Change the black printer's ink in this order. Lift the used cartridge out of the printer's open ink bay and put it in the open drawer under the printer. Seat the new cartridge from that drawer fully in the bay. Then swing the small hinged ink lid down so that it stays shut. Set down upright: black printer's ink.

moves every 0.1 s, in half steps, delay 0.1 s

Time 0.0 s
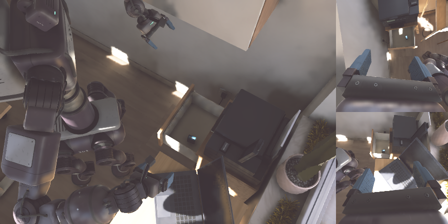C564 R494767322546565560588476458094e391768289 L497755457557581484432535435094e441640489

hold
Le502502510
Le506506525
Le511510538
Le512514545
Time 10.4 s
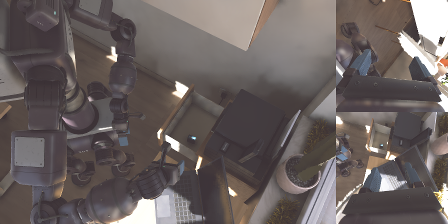C564 R511769331536576554593468482059e416758285 L449859388514578439507438422094e444791498

R570518543471474496500 L545492560489466506500
R570522543471474496500 L557496577492466507500
R568526543473474496500 L556500588494466508500
R565530545472474498500 L550504598496466509500
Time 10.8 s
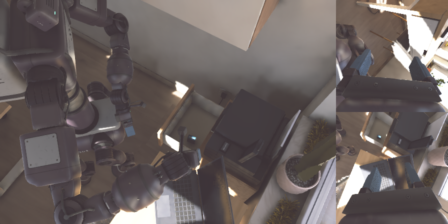C564 R525773340529585544594465507059e436752288 L458857401526574438527433431094e436794514

R562534546472474498500 L544506600498468508500
R560538546471474496500 L538508604500470504500
R560542546471474496500e578518551 L533510605503472503500
R559546545473474496500e573522556 L525512608503474503500
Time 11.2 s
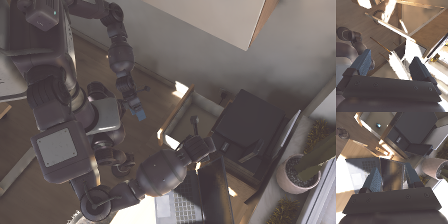C564 R538780349523592530589467531059e454753297 L467858422536575444545434440094e428794529

R558550547473474496500 L520510609503476503500
R554556545473474496500 L513512610505476503500
R552558546471474496500 L511510611505478503500
R549566547472476498500 L503510612507478503500
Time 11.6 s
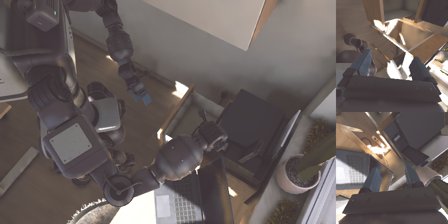C564 R550791358521597516581474553059e468757310 L471860445543577454556437447094e419790543

R548570549473476496500 L501506613508480502500
R544576549473474496500 L494506612508480502500
R544580549471474496500 L493504611508482502500
R542584548471474496500 L488502611511482501500
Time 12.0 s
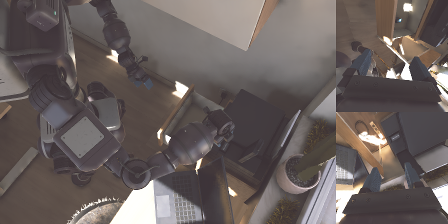C564 R560806368521598500569485571059e478761324 L470861469548580464565440453094e410785555

R542584548473474496500 L486498610511484501500
R533570539478478496500e526524576 L480496610513484501500
R525554531484484497500 L480494610513484501500
R512532517492492498500 L475492607513486501500
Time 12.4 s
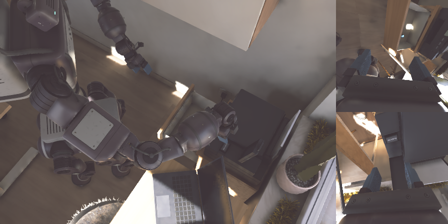C564 R568821377524596486556498583059e484765340 L467861492551583477571444456094e400777565

L474488609513486501500
L470484607513488500500
L469480605515488500500
L467478604515488500500
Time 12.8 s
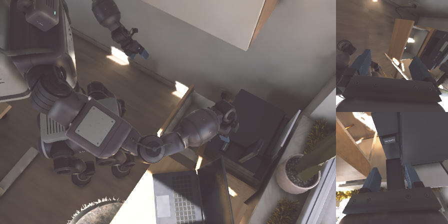C564 R569824379525596484554500584059e485765341 L461858514552585490575449458094e390766573

L467476599515490500500
L469478585513492501500
L478480562511494501500
L489490534506496501500
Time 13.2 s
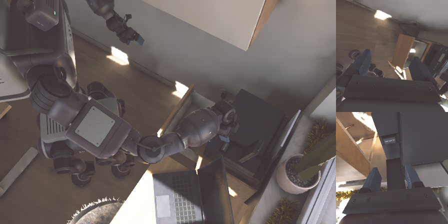C564 R569824378525596484554500584059e485765341 L455853533552585501578453458094e383756578

L497496512
hold
hold
R500502500 L500502500
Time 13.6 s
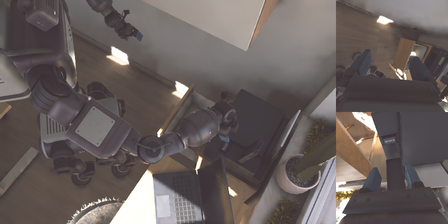C564 R569824378525596484554500584059e485765341 L454852536552585504579454458094e383755579

R500514500e509496495 L498512499e498512499
R498534499499500502500e519500487 L496528498499500502500e496530500
R496552498e524512480 L496546498e495548502
R498562499499500502500e524522480 L496556500501500503500e496558500
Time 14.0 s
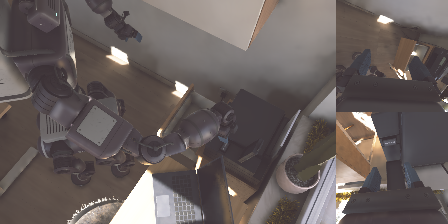C564 R568831378524596484554501584059e487766339 L453858536551586503579455459094e382761579

R498560499501500503500e524526482 L497556501e497556501
R498552499e524528482 L498550499e501552503
R500546500e523530480 L498546499e502546505
R500542500e523530480 L500542500e502544505
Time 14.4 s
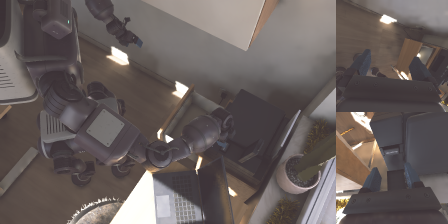C564 R568843378523596484554501584059e492772335 L453869536550586504579456458094e382772579

R500536500e521528479 L502538501e500542504
R503528499e523522478 L504534500e500540504
R503516499501500498500e523518473 L506522501499500497500e500532509
R504498500e519504478 L508506502e498518508
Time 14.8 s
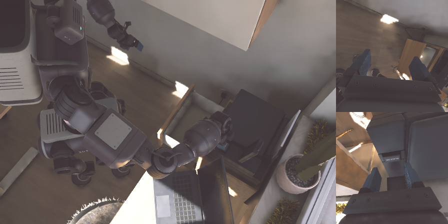C564 R568849378523596484554501584059e497777331 L454876536551586504579455459094e382780580

R504490502501500498500e509494491 L505496503501500498500
hold
hold
R498510499 L499506497
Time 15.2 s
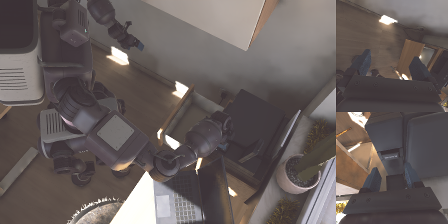C564 R569847378524596484554500584059e498776329 L454875536552586504579454458094e382781581

hold
Re508482502
Re515464505
Re519456507
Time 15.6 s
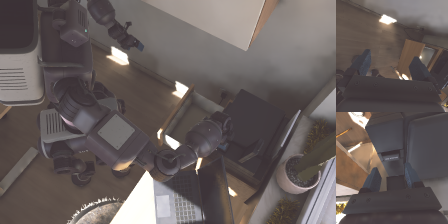C564 R569847379524596484554500584059e499772330 L454876536552586504579454458094e382781581

Re521456507
Re520456509
Re518456513
Re517456515
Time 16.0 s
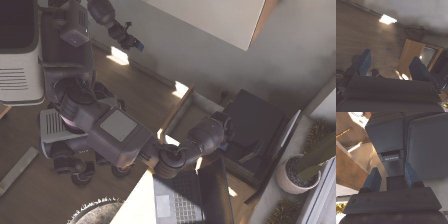C564 R569847379525596484554500584059e503763332 L454876536552586504579455458094e382781581

R499500497e518458517
Re518460519
Re517460521
Re518462524
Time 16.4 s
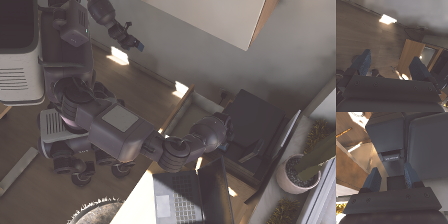C564 R569847379525596485554500584059e507755335 L454876536552586504579455458094e382781581

R498500499e517462525
Re516462527
Re515464529
Re516466532
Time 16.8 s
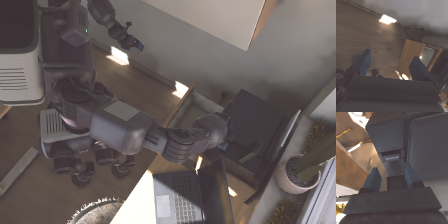C564 R569847379525596485554499584059e510747341 L454876536552586504579455458094e382781581

R501500498e514466535
Re513468535
R501498498498500499500
hold
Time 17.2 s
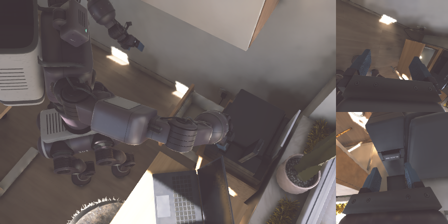C564 R569847378525596485554500584059e512741347 L454876536552586504579454458094e382781581

hold
hold
hold
R511514494
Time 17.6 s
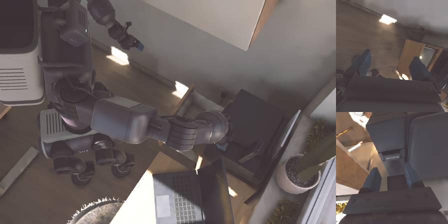C564 R569847378525596484554500584059e512741347 L454876536552586504579455458094e382781581

R524532487501502503500
R521550488
R511556494
R503552499
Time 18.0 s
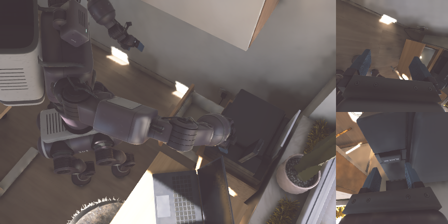C564 R572856376523596484555500584059e513749349 L454876536551586504579455458094e382781581

R503540499
R500522500
hold
hold
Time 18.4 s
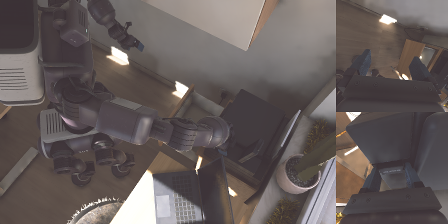C564 R573862376524596484555500584059e513754351 L454876536552586504579455458094e382781581

R501502498500500500460
R501502498500500500460
R500500500500500500460
R500500500500500500460
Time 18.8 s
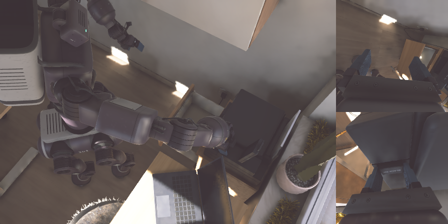C564 R573862376524596484555500584049e513754351 L454876536551586504579455458094e382781581

R500500500500500500490
R500500500500500500490
R500500500500500500490
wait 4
R500474500
R500448500e501454489
R500426500
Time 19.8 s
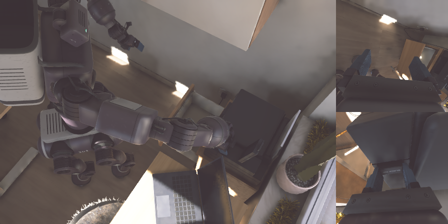C564 R573859376524596484555500584049e513749350 L454876536551586504579455458094e382781581

R494426504
R470434517
R444446536
R418468553
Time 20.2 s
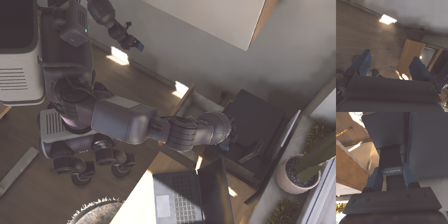C564 R569844379524596485555500584049e512737346 L454876536551586504579455458094e382781581

R408490561
R404506564
R408510565e511494529
R418524572
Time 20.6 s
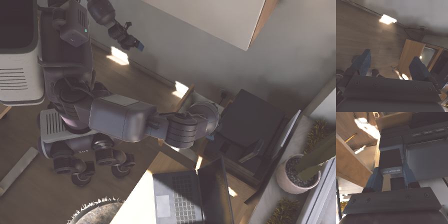C564 R550842391524596484555500584049e512733349 L454876536551586504579455458094e382781581

R437542579
R469562581
R496576575
R518586570
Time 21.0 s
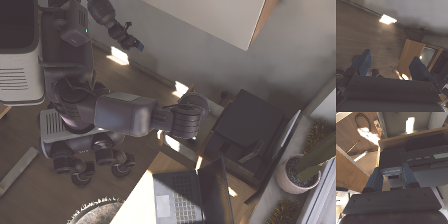C564 R540852407524596484555500584049e516744362 L454876536551586504579455458094e382781581

R533588566e502582580
R539590562
R541588563
R539590562
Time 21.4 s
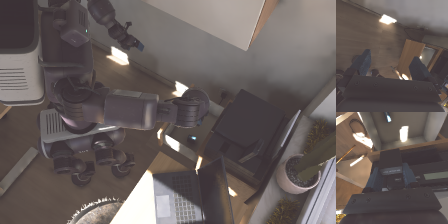C564 R546870421523596484555501583049e515762378 L454876536551586504579455458094e382781581

R540586561
R534572551
R527554537
R517528521
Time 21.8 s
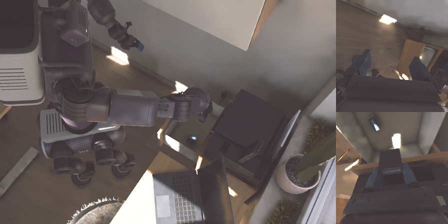C564 R553887432523596484555501583049e508781392 L454876536551586504579455458094e382781581

R508510506
hold
hold
R500502500 L498502499
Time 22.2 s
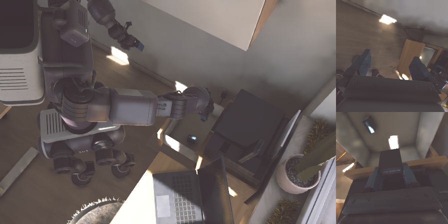C564 R555889434523596484555500584049e507783393 L454876536551586504579455458094e382781581

R496518500e505514498 L496514498e498512499
R492540498499500502500e520532490 L494532499499500502500e499528502
R488562497e534550483 L492550498498500504500e503542503
R496566498499500502500e541556479 L496558500e504550502
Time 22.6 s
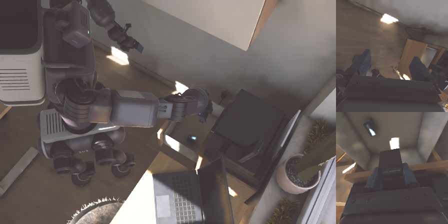C564 R553898433522596484555501584049e510789392 L453882536550587503580456459094e382786581

R498558499499500502500e540556481 L498554499500500500500e504552502
R500546500e541548479 L498548499e504548502
R502540501e542542475 L502542501e505540504
R504534500501500498500e543542474 L504538502e506540505
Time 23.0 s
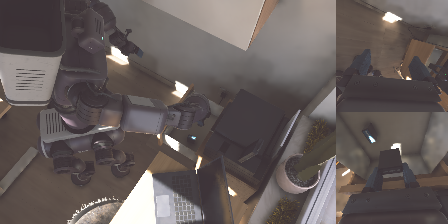C564 R552909433521596483555502584049e518800388 L452893536550587503580456459094e383796581

R506526501e543540469 L506532501501500498500e505538504
R512512503502500496500e545534466 L508522502502500496500e504530506
R514494504502500496500e527518471 L510506502e498516504
R510488502e509506485 L508496502502500496500e496504500
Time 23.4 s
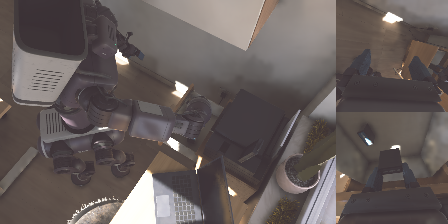C564 R554912433523596484555501584049e527807381 L454898536551586504579455458094e384802582

hold
hold
hold
R498524499
